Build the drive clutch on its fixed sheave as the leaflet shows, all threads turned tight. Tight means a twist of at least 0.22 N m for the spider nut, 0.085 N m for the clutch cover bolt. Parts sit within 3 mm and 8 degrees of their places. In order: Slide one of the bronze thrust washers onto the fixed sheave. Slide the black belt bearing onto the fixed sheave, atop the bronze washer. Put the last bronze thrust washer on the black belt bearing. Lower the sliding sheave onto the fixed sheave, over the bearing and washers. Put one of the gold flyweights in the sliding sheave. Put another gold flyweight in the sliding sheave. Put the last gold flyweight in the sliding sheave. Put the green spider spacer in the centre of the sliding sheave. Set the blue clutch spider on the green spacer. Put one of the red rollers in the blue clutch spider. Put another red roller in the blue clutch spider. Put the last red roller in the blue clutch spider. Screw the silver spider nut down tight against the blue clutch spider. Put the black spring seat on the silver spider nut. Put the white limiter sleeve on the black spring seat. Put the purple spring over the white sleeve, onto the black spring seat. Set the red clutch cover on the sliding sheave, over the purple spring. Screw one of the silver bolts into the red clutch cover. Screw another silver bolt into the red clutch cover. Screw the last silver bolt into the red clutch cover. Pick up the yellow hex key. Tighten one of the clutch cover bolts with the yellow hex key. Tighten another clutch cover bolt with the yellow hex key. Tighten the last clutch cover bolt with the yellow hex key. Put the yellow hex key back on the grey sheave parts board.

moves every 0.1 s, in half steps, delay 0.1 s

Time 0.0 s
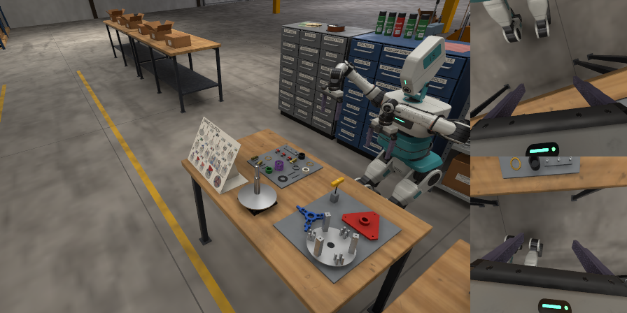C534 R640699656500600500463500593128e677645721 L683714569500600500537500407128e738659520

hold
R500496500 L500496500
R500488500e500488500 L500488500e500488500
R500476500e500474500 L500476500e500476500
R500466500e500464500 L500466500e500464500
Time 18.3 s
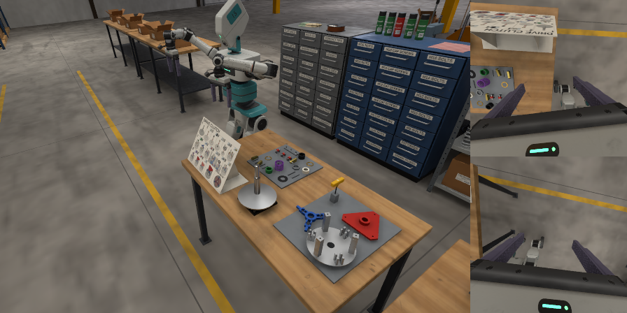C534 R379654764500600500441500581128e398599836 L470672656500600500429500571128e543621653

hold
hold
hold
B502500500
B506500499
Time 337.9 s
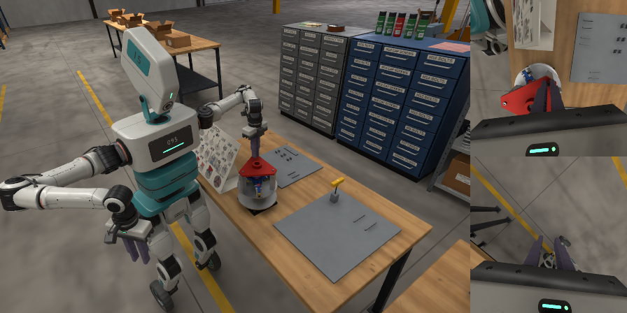C534 R415693392500600500404500526030e340625400 L516694539501600500578500562009e506640612

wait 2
L500500500500500500500
hold
L500500500500500500510
hold
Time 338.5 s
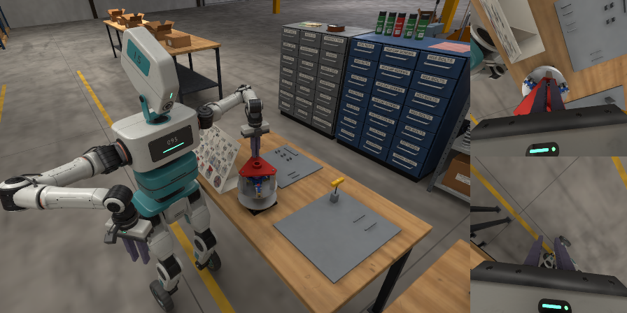C534 R415693392500600500404500526030e340625400 L516694539500600500593500536009e505640613

hold
hold
L500500500500492500500
L500500500500450500500
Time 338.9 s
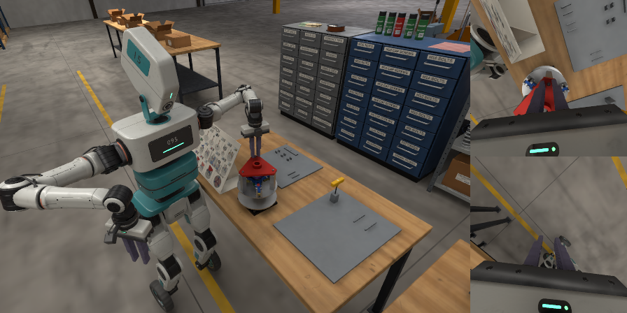C534 R415693392500600500404500526030e340625400 L516694539500600500593500537019e505640613

L500500500500406500500
L500500500500386500500
L500500500500384500500
L500500500500384500500
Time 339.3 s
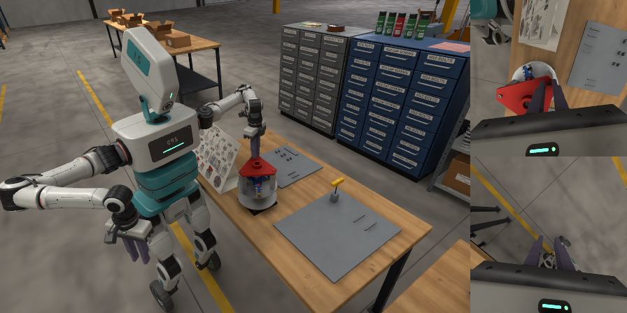C534 R415693392500600500404500526030e340625400 L516694539501600500547500588019e506640612

L500500500500382500500
L500500500498382500500e500504500
L500500500498382500500
L500500500500382500500
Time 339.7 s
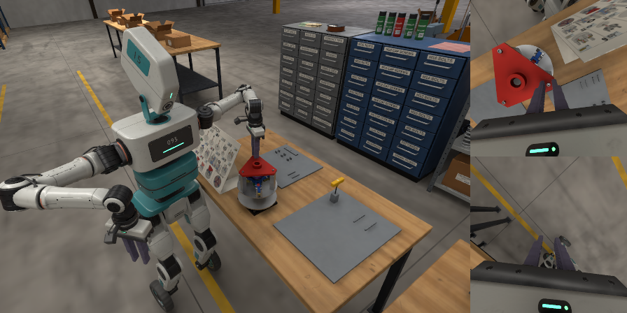C534 R415693392500600500404500526030e340625400 L516694539500600500461500592019e506640612

L498500500500384500500
L500500500500384498500
L500500500500382500500
L500500500498382500500
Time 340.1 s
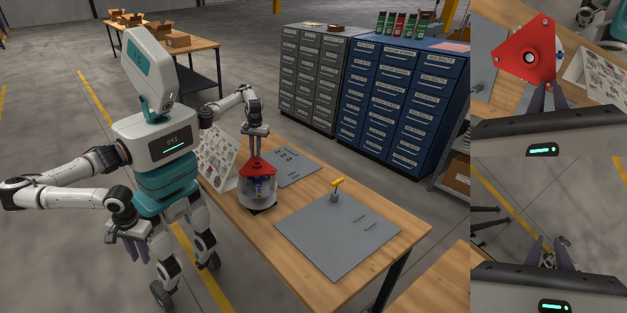C534 R415693392500600500404500526030e340625400 L516694539500600501404500527019e506639612

L500500500498382498500
L500500500500384500500
L500500500500384500500e504506498
L500500500500382500500
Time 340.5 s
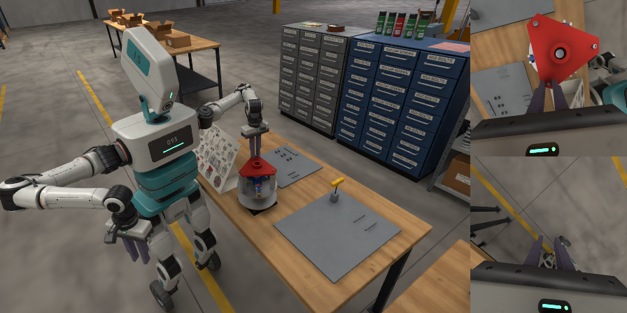C534 R415693392500600500404500526030e340625400 L516694539500600500419500441019e505639613

L500498500500382500500
L500500500500384500500
L500500500500384498500
L500500500500382500500
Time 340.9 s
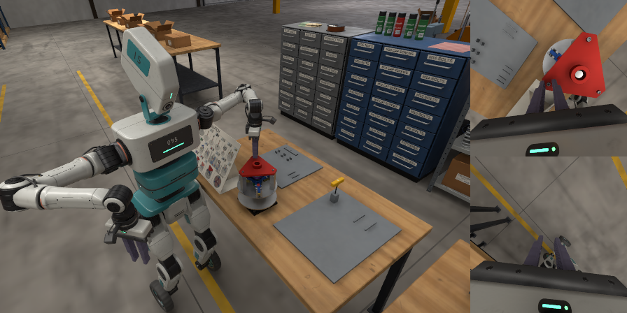C534 R415693392500600500404500526030e340625400 L516694539500600500495500400019e505639612

L500500500500382500500
L500500500500382500500
L500500500500384500500
L500500500500384500500e502504500
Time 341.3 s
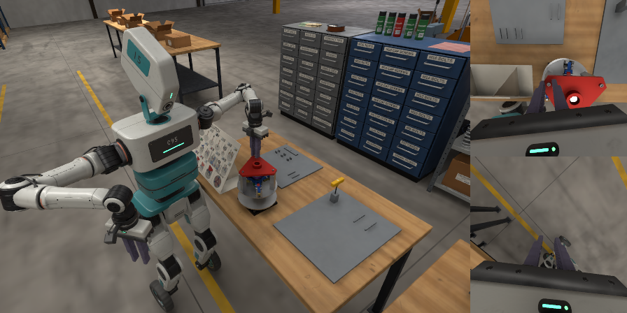C534 R415693392500600500404500526030e340625400 L516694539500600500575500434019e505638613

L500500500500390500481
L500500500500432498500
L500500500500478500500
hold
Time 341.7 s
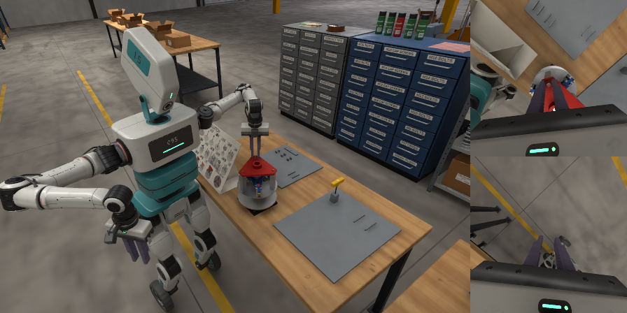C534 R415693392500600500404500526030e340625400 L516694539501600500600499491013e505638613

L500500500500500500500
hold
L500500500500508500500
L500500500500550500500
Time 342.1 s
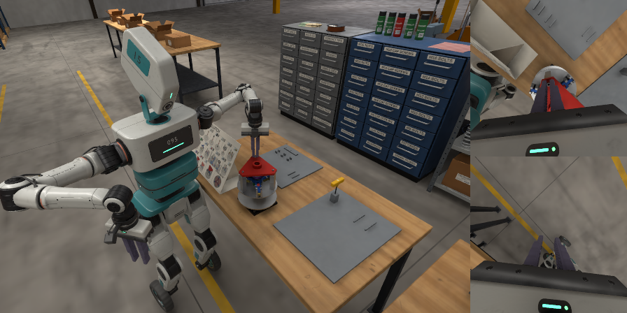C534 R415693392500600500404500526030e340625400 L516693539500600500600500491008e505638613

L500500500500594500500
L500500500500614500500
L500500500500616500500
L500500500500616500500
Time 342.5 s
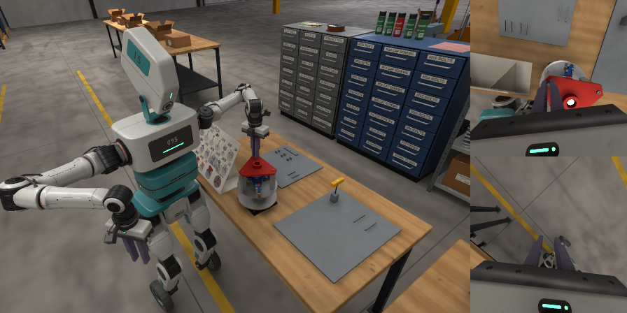C534 R415693392500600500404500526030e340625400 L516693539500600500570500429008e505638613

L500500500500618500500
L500500500500618500500
L500500500502618500500e504506500
L500500500502616500500
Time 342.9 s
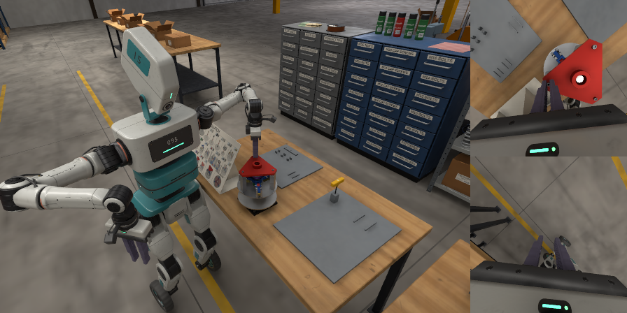C534 R415693392500600500404500526030e340625400 L516694539500600500488500401008e505638613

L500500500500616500500
L500502500500618500500
L500502500502618500500
L500500500502618500500
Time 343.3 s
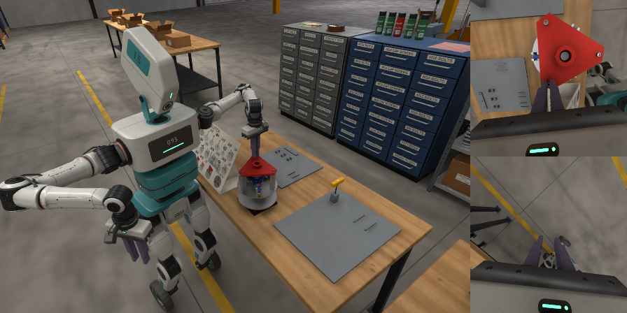C534 R415693392500600500404500526030e340625400 L516694539501600500415501447008e505638613

L500500500500618502500e502508500
L500502500500616502500
L500500500502616500500
L500500500502618500500
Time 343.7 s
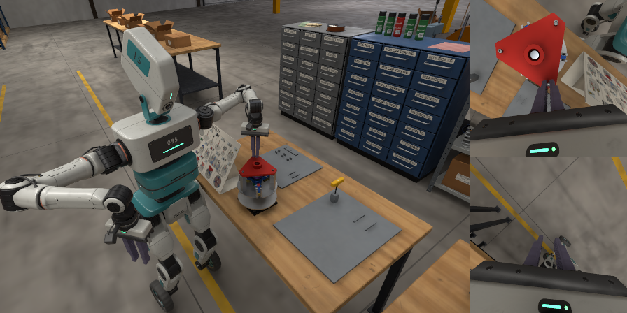C534 R415693392500600500404500526030e340625400 L516694539500600500406500533008e505640613

L500502500500618500500
L500502500500616500500
L500500500500616500500
L500500500502618500500
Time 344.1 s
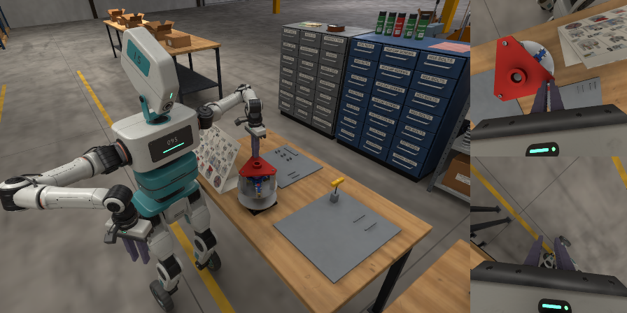C534 R415693392500600500404500526030e340625400 L516694539501600500467500594008e505639613

L500502500502618500500
L500502500502618500500
L500502500500616500500
L500502500500616500500e502508500
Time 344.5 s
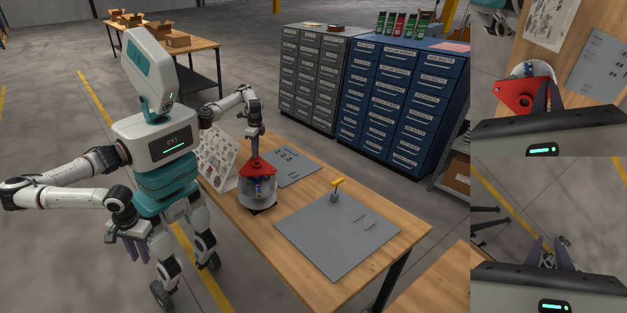C534 R415693392500600500404500526030e340625400 L516694539501600500553500585008e505639613

L500502500502610500500
L500500500502568500500
L500502500500524500500
L500502500500504500500
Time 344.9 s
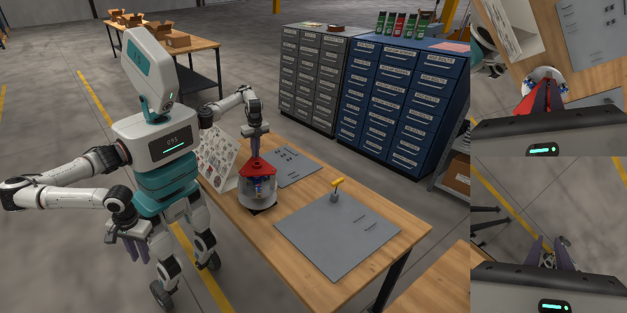C534 R415693392500600500404500526030e340625400 L516694539501600500593499537008e506640612

hold
L500500500500498500510
hold
L500502500500500500500
hold
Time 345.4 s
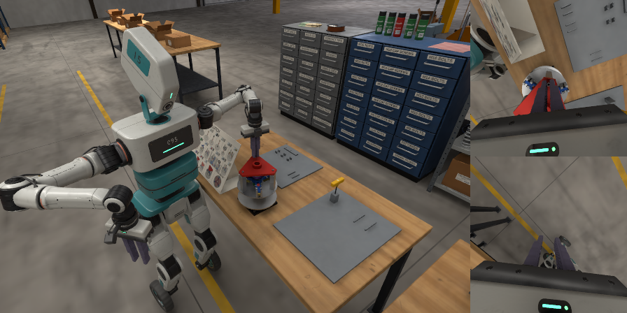C534 R415693392500600500404500526030e340625400 L516694539501600500593499536008e505640613

hold
hold
L500498500500492500500
L500498500500450500500
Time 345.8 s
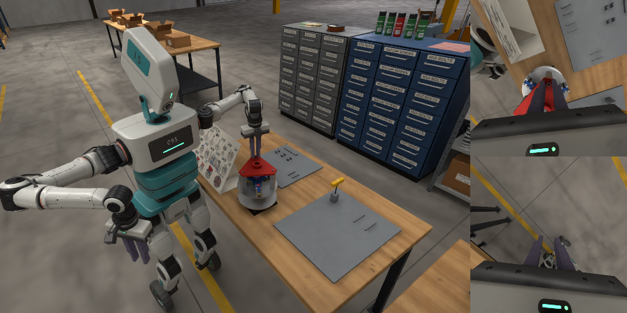C534 R415693392500600500404500526030e340625400 L516694539501600500593499536018e505640613

L500500500500406500500
L500500500500386500500
L500500500500382500500
L500500500498382500500
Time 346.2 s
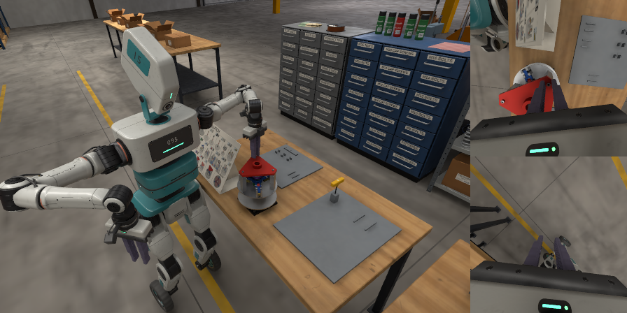C534 R415693392500600500404500526030e340625400 L516694539501600500557499582018e506640612

L500500498498384500500
L500500500500384500500
L500500500500382500500
L500500500500382500500
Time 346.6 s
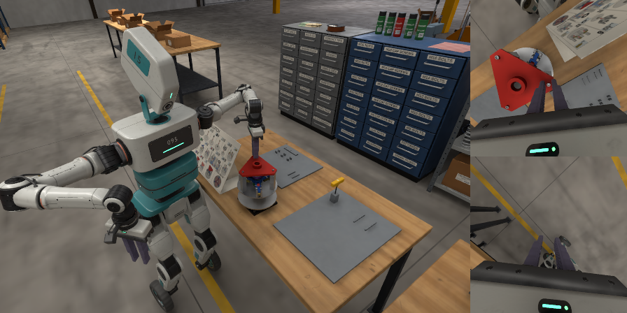C534 R415693392500600500404500526030e340625400 L516694539500600500472500596018e506639612

L500500500500382500500e502504500
L500500500498384498500
L500500500498384498500
L500500500500382500500
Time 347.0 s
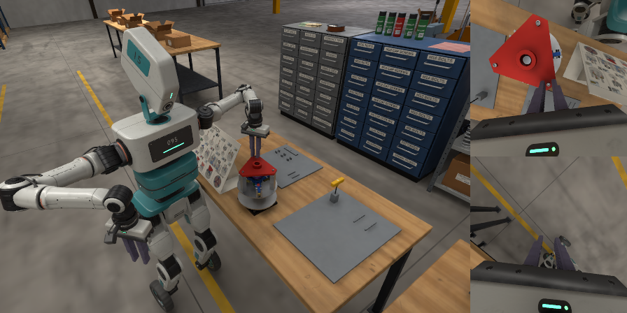C534 R415693392500600500404500526030e340625400 L516694539501600500407501537018e505639613

L500500500500382500500
L500500500500384500500
L500500500498384500500
L500500500498382500500e500504500
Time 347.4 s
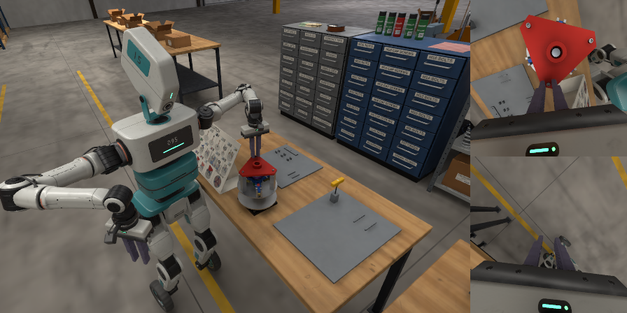C534 R415693392500600500404500526030e340625400 L516694539500600501413501451018e505639612

L500500500500382500500
L502500500500382498500
L500500500500382500500
L500500500500384500500
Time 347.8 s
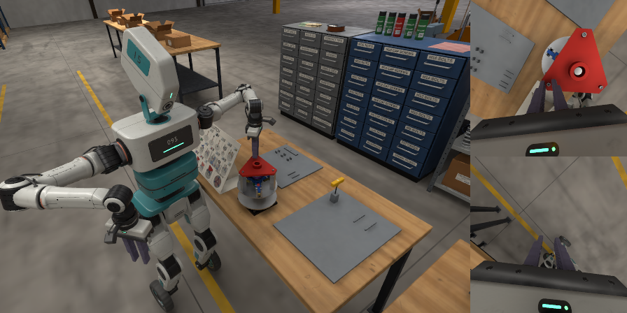C534 R415693392500600500404500526030e340625400 L516694539501600500484500401018e505639613

L500500500500384500500
L500500500500382500500
L500500500500382500500
L500500500500384500500
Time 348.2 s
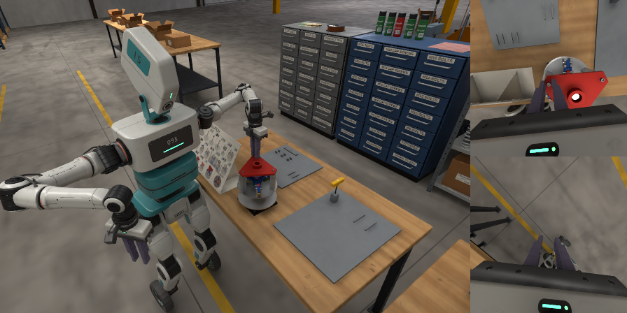C534 R415693392500600500404500526030e340625400 L516694539500600500567500426018e505638613

L500500500500392500482e502506500
L500500500500432500500
L500500500500476500500
hold
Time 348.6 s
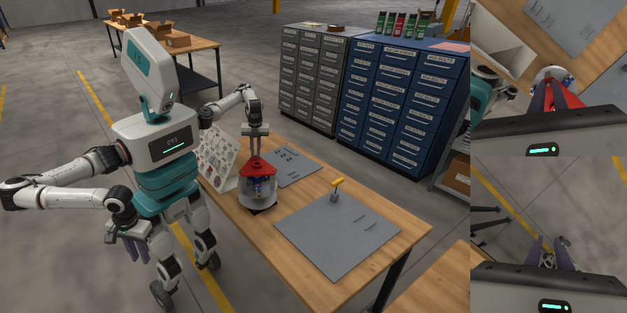C534 R415693392500600500404500526030e340625400 L516694539500600500600500490018e505639613

hold
hold
L500500500500508500500
L500500500500550500500
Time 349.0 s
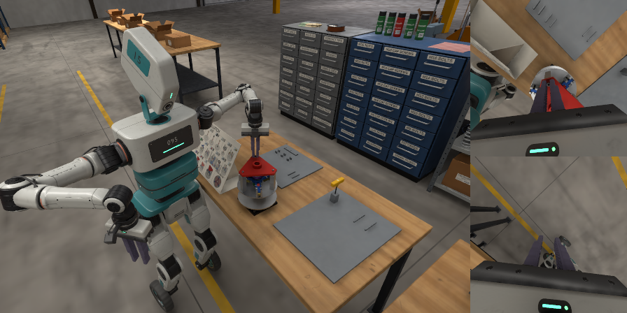C534 R415693392500600500404500526030e340625400 L516694539500600500600500492009e505639613

L500500500500594500500
L500500500500614500500
L500500500500618500500
L500500500500618500500
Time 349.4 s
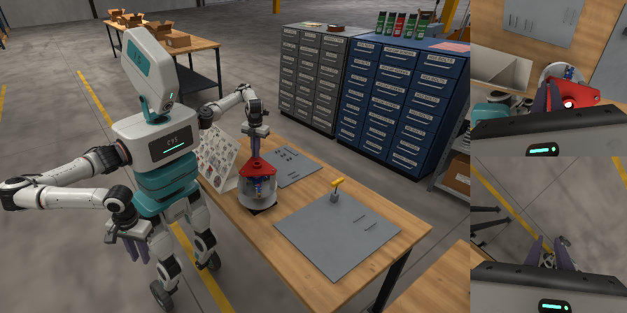C534 R415693392500600500404500526030e340625400 L516694539500600500578500437009e505638613

L500500500500616500500
L500500500502616500500
L500500500502618500500
L500500500500618500500
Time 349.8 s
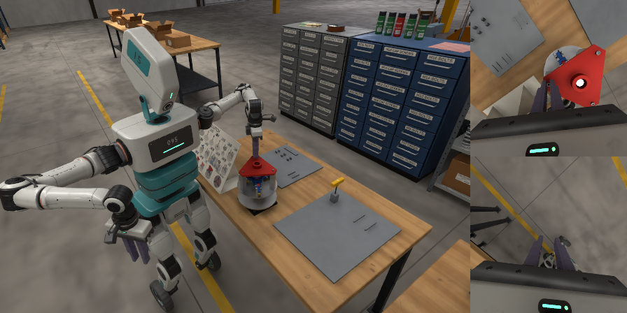C534 R415693392500600500404500526030e340625400 L516694539500600500500500400009e505638613

L498500500500616500500
L498500500500616500500e504510498
L500500500502618500500
L500500500502618500500
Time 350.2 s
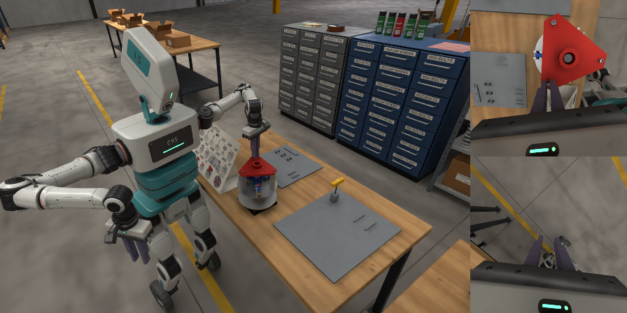C534 R415693392500600500404500526030e340625400 L516694539501600500422500437009e505639613

L500500502500618502500
L500500502500618502500
L500500500502616500500
L500500500502616500500
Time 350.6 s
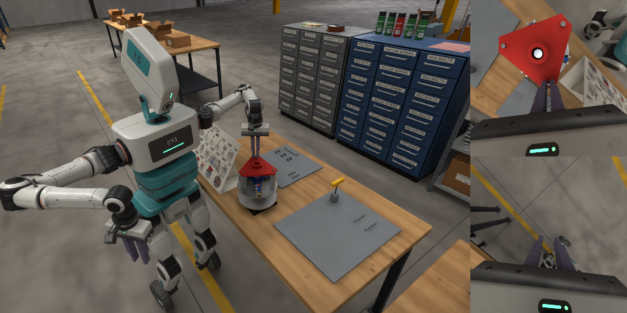C534 R415693392500600500404500526030e340625400 L516694539500600500403500523009e505639613

L500500500502618500500
L500500502500618500500
L500500502500616500500
L500500500502616500500
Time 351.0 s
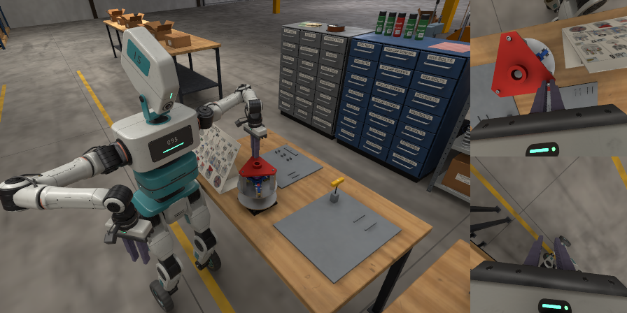C534 R415693392500600500404500526030e340625400 L516694539501600500457501590009e505639613

L500500500502618500500
L500500500502618500500
L500500500502618500500e506508497
L500500500502618500500
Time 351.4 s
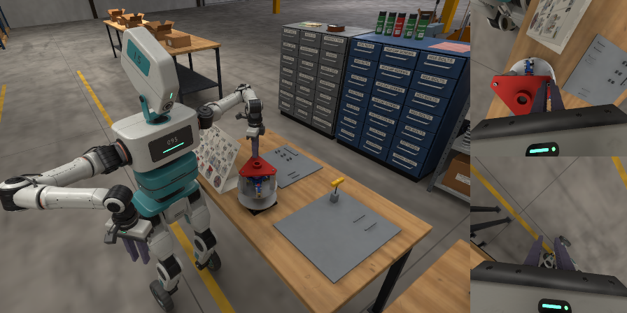C534 R415693392500600500404500526030e340625400 L516694539500600500543500590009e505639613

L500500500502608500500
L500500500500566500500
L500500500500524500500
hold
